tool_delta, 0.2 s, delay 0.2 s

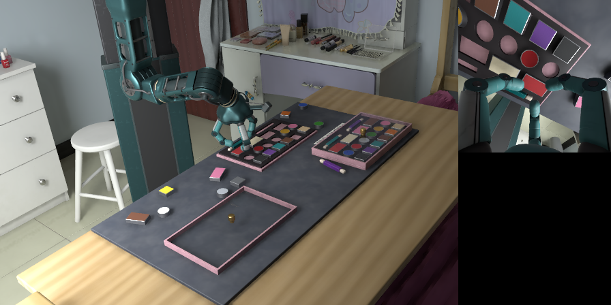R -35 687 1309, 7 99 7, -66 10 -74, 40, tips 0 -28 137, 24 14 136, -24 14 136. Base. Camera 730, -5 47 88, 100 10 0

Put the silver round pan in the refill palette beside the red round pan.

R539580477495501525501t500500500i501501500m500500500 B500500500
